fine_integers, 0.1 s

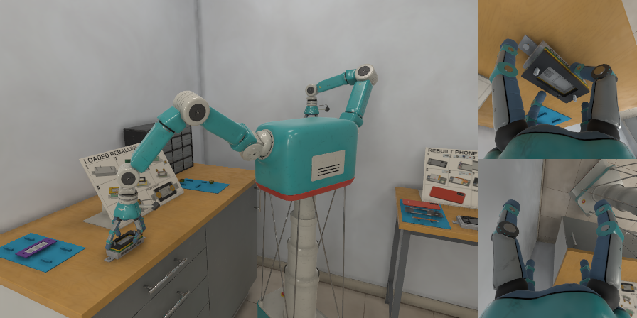R 318 -344 263, 0 0 -100, 0 100 0, 126, tips 0 -73 123, 72 0 123, 0 72 123, -72 0 123. L 33 773 42, 5 12 -99, -84 -53 -11, 58, tips 0 34 123, 75 0 122, 0 -37 123, -76 0 122. Base. Camera -908 914 536, 82 -51 -26, -53 -85 -2
31768,-34396,26291,14,31415,-5,12610,0,-7256,12322,7241,0,12327,0,7238,12328,-7239,0,12327,3267,77276,4231,-26407,14455,186,5804,0,3442,12267,7541,0,12212,0,-3702,12303,-7573,0,12176,0,0,0

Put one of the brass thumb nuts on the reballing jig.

31787,-34400,26284,14,31413,-4,12610,0,-7253,12323,7235,0,12329,0,7235,12329,-7235,0,12329,3197,77308,4326,-26407,14453,193,5936,0,3536,12268,8941,0,11412,0,-3696,12305,-8973,0,11376,0,0,-3
